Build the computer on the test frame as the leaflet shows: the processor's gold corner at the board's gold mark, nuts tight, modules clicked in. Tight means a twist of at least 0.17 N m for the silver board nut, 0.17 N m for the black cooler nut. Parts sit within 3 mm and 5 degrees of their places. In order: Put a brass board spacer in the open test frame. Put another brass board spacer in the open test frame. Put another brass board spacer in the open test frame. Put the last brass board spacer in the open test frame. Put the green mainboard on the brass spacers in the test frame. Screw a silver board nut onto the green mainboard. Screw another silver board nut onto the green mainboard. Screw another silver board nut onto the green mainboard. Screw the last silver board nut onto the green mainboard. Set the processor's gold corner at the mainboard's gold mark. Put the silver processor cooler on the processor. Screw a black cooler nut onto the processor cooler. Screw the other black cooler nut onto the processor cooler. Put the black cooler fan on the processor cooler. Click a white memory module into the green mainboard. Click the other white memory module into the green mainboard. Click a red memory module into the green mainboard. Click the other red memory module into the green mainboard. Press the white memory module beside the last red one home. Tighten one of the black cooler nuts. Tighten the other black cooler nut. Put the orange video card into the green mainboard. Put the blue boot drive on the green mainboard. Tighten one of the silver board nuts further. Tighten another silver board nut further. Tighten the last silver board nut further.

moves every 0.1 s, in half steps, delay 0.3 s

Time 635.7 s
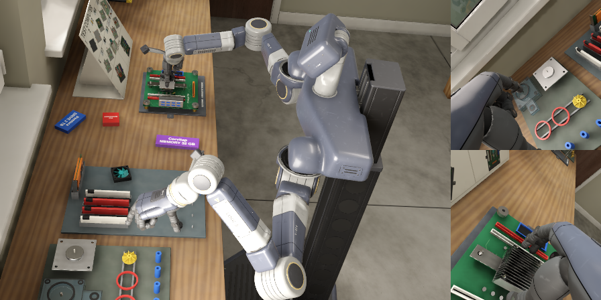C542 R482806690498600501496499600067t515506624i524587625m506587625r490541566l478539559e560746682 L488764469499600499600501492072t515513623i515394623m506457574r490460566l479461559e565764435

hold
hold
hold
hold
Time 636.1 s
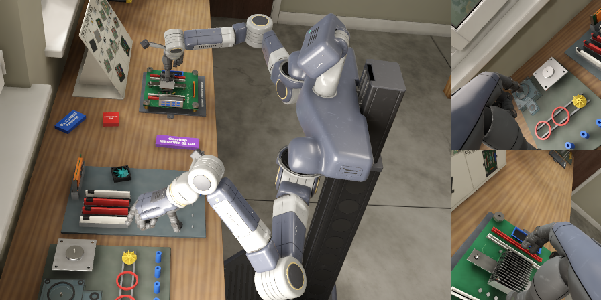C542 R482802690498600501496499600067t515506624i524587625m506587625r490541566l479539560e560745682 L488764469499600499600501492072t515513623i515394623m506457574r490460566l479461559e565764435

hold
Rt500499500i499503500m500496499
Rt501494501i497508501m499482492
Rt501487500i494514500m499461471
Rt500484499i493515498m500462456
Rt500488498m501476463
hold
Rm500498493
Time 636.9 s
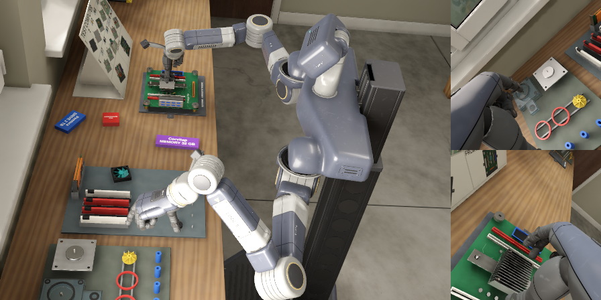C542 R482802690498600501496499600067t515497625i520599626m504558608r490541566l479539560e560745682 L488764469499600499600501492072t515513623i515394623m506457574r490460566l479461559e565764435

Rm500500495
hold
Rm500500497
hold
